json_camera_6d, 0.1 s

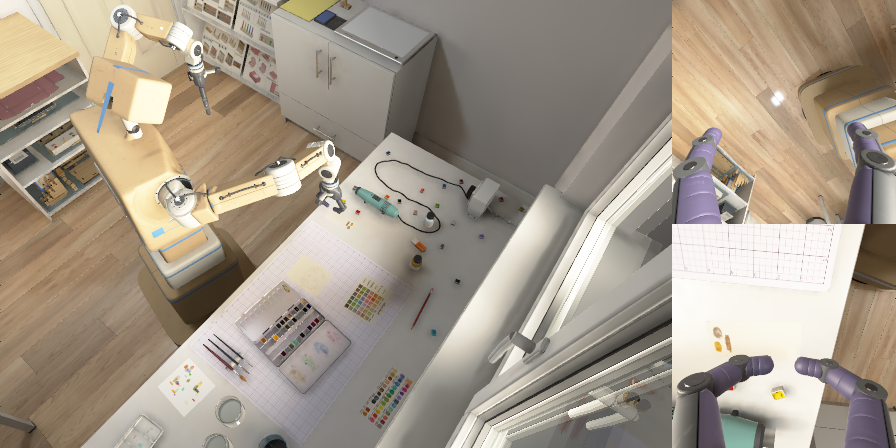R -18 -58 1670, 2 57 82, -82 -46 34, 19, tips 0 -18 130, 0 18 131. L -530 -506 1769, -2 55 84, 31 80 -51, 126, tips 0 75 146, 0 -74 147. Base. Camera 1406, 2 -55 -84
{"right": {"position": [-0.018, -0.058, 1.670], "rotation": [-0.571, 0.679, -0.462, -0.821, -0.461, 0.337], "gripper": 0.019, "thumb": [0.000, -0.018, 0.130], "index": [0.000, 0.018, 0.131]}, "left": {"position": [-0.530, -0.506, 1.769], "rotation": [0.950, -0.248, 0.190, 0.312, 0.799, -0.514], "gripper": 0.126, "thumb": [0.000, 0.075, 0.146], "index": [0.000, -0.074, 0.147]}, "base": [0.000, 0.000, 0.000]}

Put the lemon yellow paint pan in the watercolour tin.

{"right": {"position": [-0.013, -0.063, 1.674], "rotation": [-0.420, 0.755, -0.503, -0.906, -0.317, 0.280], "gripper": 0.019, "thumb": [0.000, -0.019, 0.130], "index": [0.000, 0.017, 0.130]}, "left": {"position": [-0.530, -0.506, 1.769], "rotation": [0.950, -0.249, 0.189, 0.311, 0.798, -0.515], "gripper": 0.126, "thumb": [0.000, 0.075, 0.146], "index": [0.000, -0.074, 0.147]}, "base": [0.000, 0.000, 0.001]}
